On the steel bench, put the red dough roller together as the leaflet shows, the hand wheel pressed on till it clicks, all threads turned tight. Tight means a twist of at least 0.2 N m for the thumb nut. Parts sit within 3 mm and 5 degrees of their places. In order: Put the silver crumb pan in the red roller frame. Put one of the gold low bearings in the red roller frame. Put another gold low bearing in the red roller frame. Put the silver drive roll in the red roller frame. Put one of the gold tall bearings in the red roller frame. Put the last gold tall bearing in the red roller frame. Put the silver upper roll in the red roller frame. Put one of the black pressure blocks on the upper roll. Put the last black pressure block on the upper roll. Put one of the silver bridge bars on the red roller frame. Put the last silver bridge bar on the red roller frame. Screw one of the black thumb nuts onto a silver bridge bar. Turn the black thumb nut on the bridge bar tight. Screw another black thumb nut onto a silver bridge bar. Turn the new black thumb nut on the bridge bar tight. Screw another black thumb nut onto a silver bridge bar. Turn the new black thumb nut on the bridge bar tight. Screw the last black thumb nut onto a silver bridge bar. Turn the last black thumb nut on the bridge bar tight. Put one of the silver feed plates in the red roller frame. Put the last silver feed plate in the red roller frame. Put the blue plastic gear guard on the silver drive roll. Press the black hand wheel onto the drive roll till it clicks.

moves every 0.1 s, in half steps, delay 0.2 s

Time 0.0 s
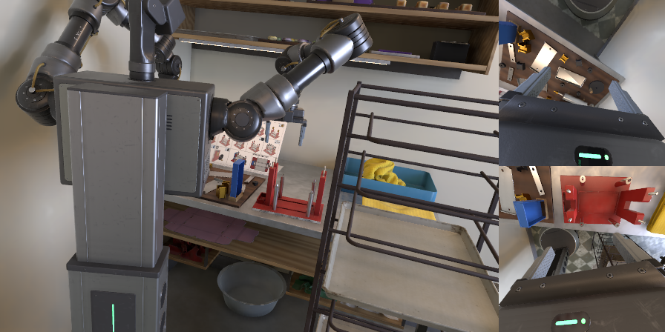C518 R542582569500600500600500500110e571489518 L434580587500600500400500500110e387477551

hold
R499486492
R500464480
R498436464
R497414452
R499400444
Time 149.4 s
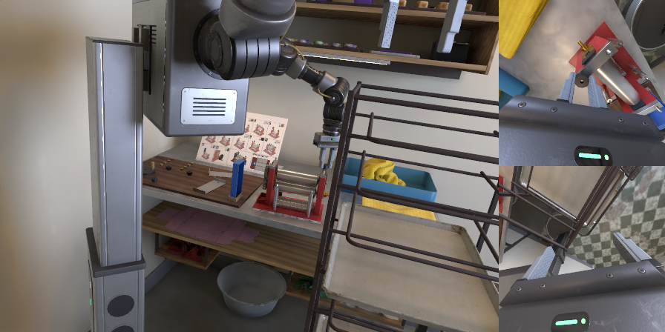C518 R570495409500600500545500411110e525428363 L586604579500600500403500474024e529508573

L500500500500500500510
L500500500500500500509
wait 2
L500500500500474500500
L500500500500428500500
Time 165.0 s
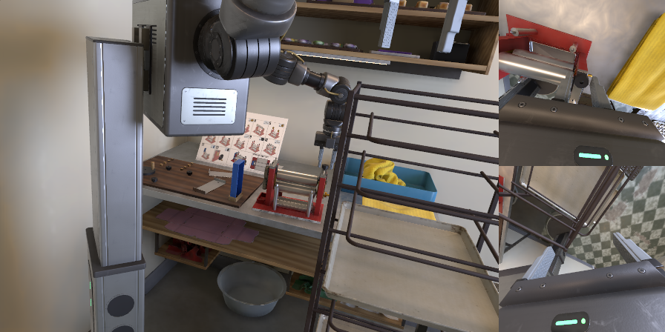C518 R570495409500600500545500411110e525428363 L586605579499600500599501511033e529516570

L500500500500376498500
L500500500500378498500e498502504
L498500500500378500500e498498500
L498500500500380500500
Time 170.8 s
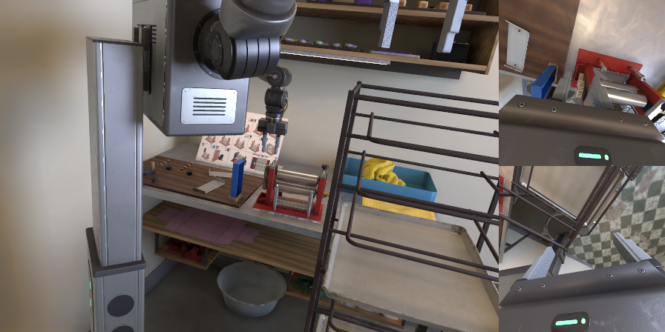C518 R570495409500600500545500411110e525428363 L528603604500600501599500488038e477509622

L394530545500430500500
L396530546500430500500
L394532549500430500500
L396534546500430500500
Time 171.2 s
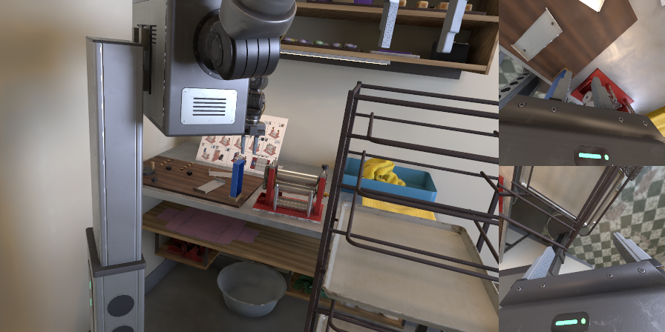C518 R570495409500600500545500411110e525428363 L508609613500600500594500535038e456512627

L396536546500430500500
L396536544500428500500
L398538546500428500500
L400540544500430500500
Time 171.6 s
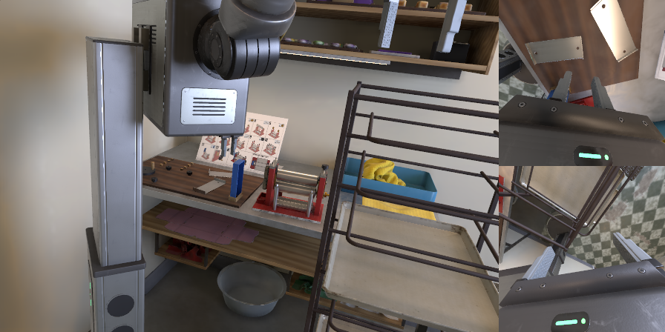C518 R570495409500600500545500411110e525428363 L487616622500600500566500575038e436514628

L400544544500430500500
L400546544500430500500
L406548543500432500500
L411550539500436500500
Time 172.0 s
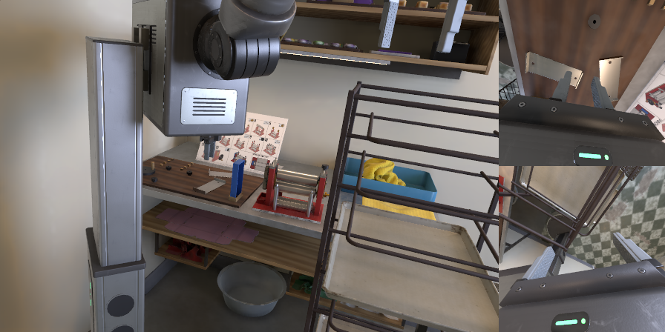C518 R570495409500600500545500411110e525428363 L467625631500600500522500597038e422514625

L429548531500446498500
L446544523500456498500
L469536513500470500500
L484528506502480500500
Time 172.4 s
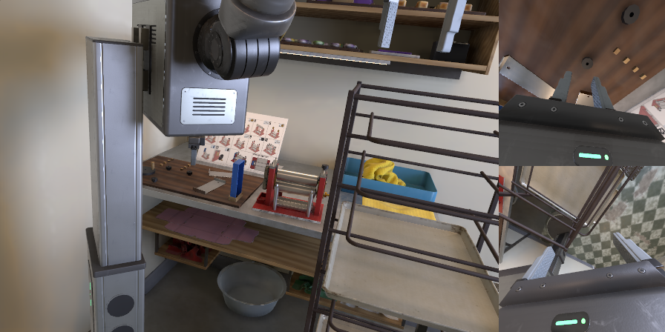C518 R570495409500600500545500411110e525428363 L452634637500600499484501599038e416515624

L496514502502490500500
Le508498503
hold
hold
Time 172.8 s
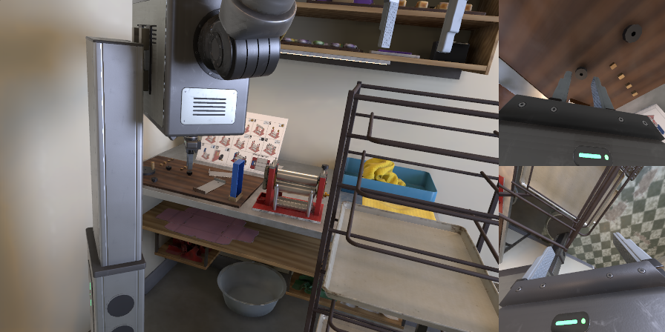C518 R570495409500600500545500411110e525428363 L450638638500600500474500597038e417517624

hold
L500500500
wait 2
L502518500500498500500
L504536500500496500500
L504542498
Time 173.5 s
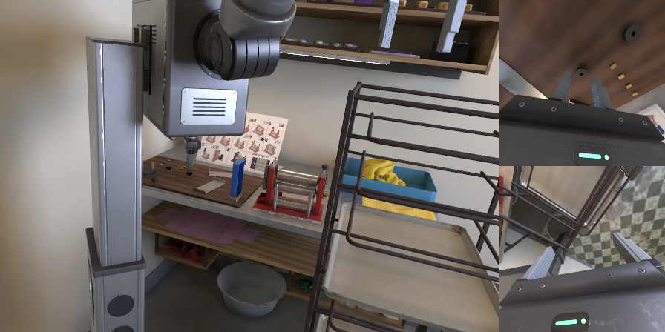C518 R570495409500600500545500411110e525428363 L450639638500600500474500597038e418517624

L500534500
L500520500
hold
hold
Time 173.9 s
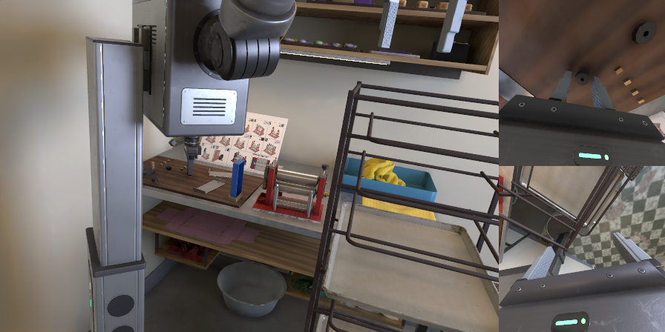C518 R570495410500600500545500411110e525428363 L451646638500600500473500596038e422522624

L498498498500500500462
hold
L500500500
hold
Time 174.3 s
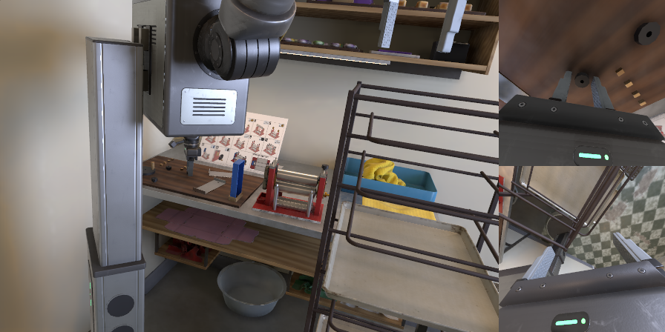C518 R570495409500600500545500411110e525428363 L450646638500600500473500596024e422522624

hold
hold
L504476498
L513450491
L534428477500504500500
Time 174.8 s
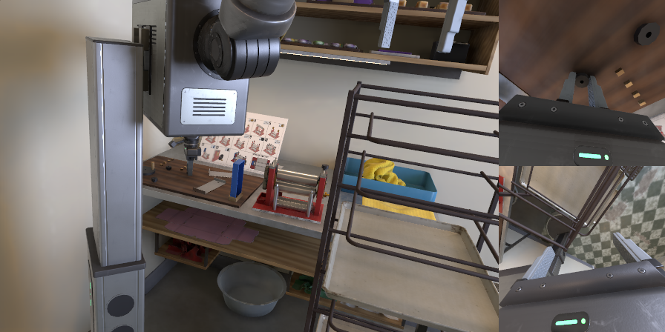C518 R570495409500600500545500411110e525428363 L450645638500600500473500596024e422521624

L554422459498506500500
L569420447498506500500
L577426442500506502500
L582434440500506502500
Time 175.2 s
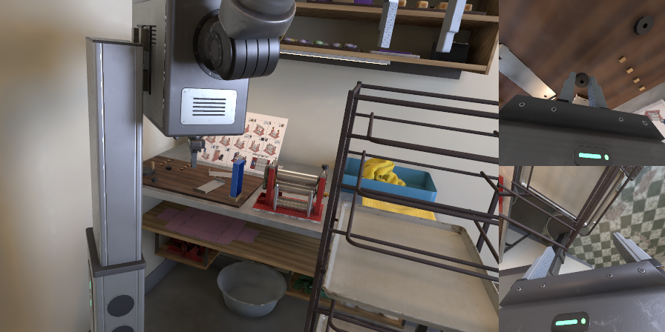C518 R570495409500600500545500411110e525428363 L460630631501600500476500597024e418514625

L586438439500506500500
L586440437498506500500
L586442435498506500500e571496511
L586444435500506502500e585496510
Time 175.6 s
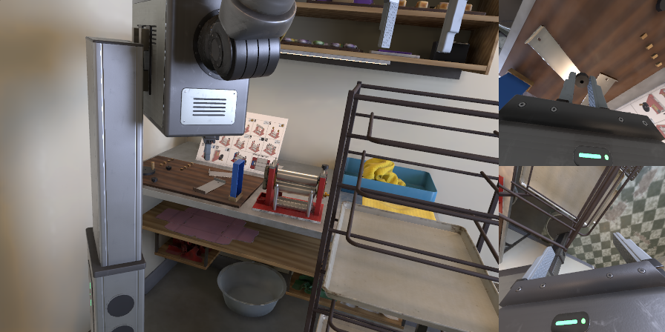C518 R570495409500600500545500411110e525428363 L476617619501600500480500598024e426513626

L588446437500506500500e591492507
L588446435500506500500
L588450435500506500500e606486498
L588450433500506500500e616464493
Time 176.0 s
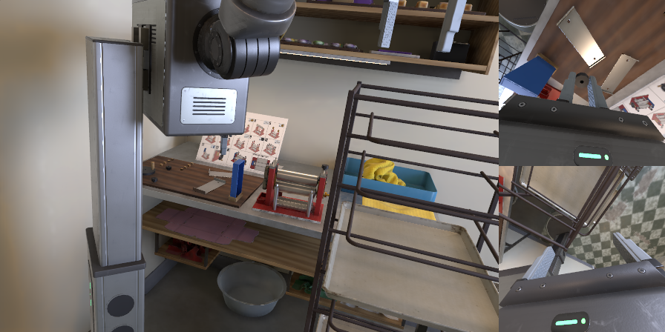C518 R570495409500600500545500411110e525428363 L494606607500600500484500599024e443512628

L588452433498508500500e621442486
L590452433498508500500e620440478
L590454433500506500500e617446466
L590456433500506500500e616448456
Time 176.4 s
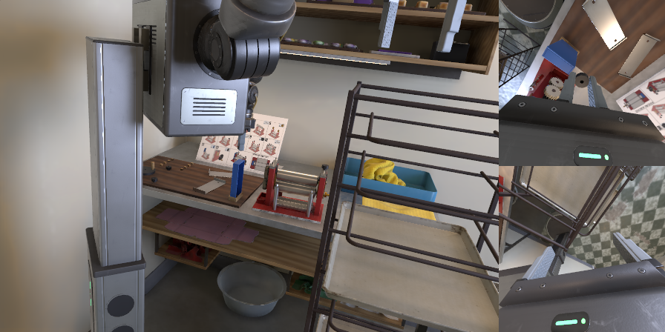C518 R570495409500600500545500411110e525428363 L511596594500600500489500599024e466503626

L586460435500506500500e604460454
L581468442500506500500e590472455
L569482449
L549506463
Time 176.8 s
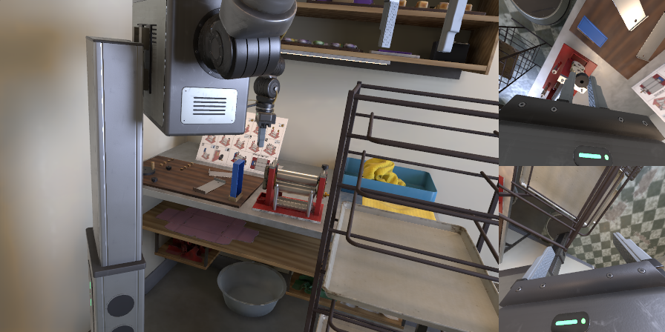C518 R570496409500600500545500411110e525428363 L527589582500600500492500600024e487495617

L528536477498502500500
L511550491
L504550500
L498538502
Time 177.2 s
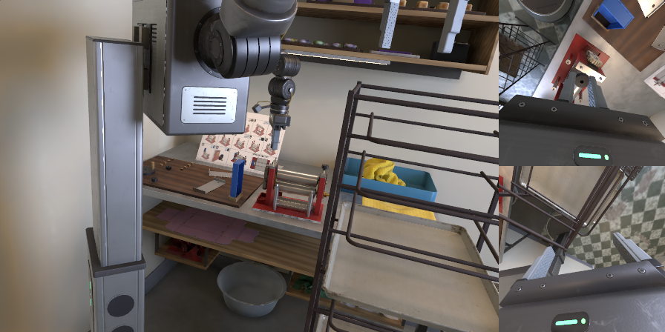C518 R570495409500600500545500411110e525427363 L536593576499600500494500600024e495498613

L498524500
L500510500
hold
L500500500
